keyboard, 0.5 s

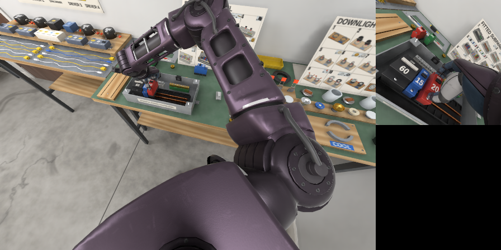R -172 434 455, 0 100 0, 25 0 97, 39, tips 12 12 105, 20 64 105, 5 64 105, -8 36 47, -18 35 43. Base. Camera 1379, 0 88 47, 100 0 0

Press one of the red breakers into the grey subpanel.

> a4 f14 w2 e1 x14
